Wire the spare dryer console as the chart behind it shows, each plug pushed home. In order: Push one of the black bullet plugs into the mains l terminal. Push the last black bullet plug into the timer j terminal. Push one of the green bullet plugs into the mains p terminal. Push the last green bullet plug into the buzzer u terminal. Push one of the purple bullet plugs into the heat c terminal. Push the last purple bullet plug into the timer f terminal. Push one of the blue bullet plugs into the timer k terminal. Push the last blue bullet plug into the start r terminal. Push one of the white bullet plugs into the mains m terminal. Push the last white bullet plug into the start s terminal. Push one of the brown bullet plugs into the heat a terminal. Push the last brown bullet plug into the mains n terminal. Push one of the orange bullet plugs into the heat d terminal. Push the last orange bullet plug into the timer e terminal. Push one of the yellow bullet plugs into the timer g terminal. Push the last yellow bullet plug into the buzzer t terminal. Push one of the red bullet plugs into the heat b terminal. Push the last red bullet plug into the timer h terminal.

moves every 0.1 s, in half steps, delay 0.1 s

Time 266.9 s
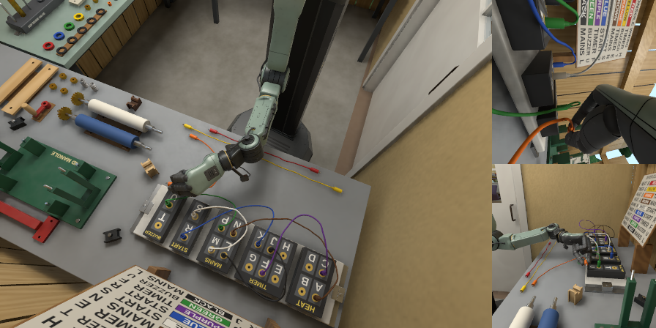C566 R451685316415553508464455419000t518542649i521570652m508552582r487549574e533683418

R512406492499494473500t502514496i502486495m500500496r500501497
R533422480498494471500t503515496i503484495r500501497
R552442467498492471500t503517495i503483494m500501498r500501497
R569466454498492471500t503518494i503482494m500501498
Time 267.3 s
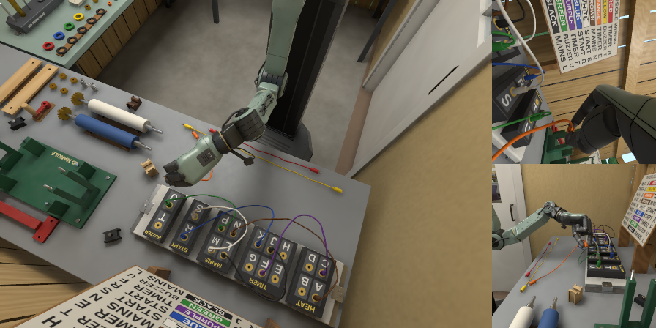C566 R457667313428569503459461417000t518542650i522570652m508552578r486550570e530681407

R580484448498492471500t503519494i503480493r500501498
R586494445498494471500m500501499
R588496445498494471500
R588496445498492471500
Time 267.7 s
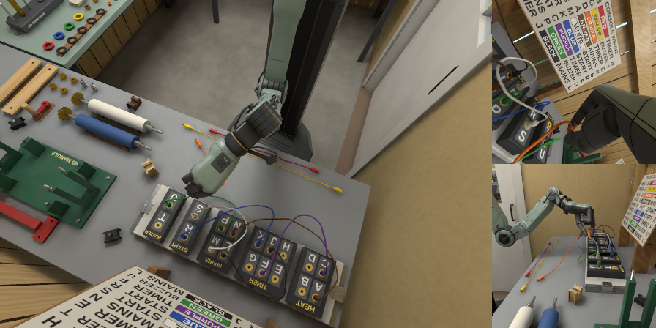C566 R476664301445584498456469415000t518543649i522570652m508554576r486551567e531677395

R586496445498492471500
R585498444498492471500
R586498445497492472500
R586498446497492472500
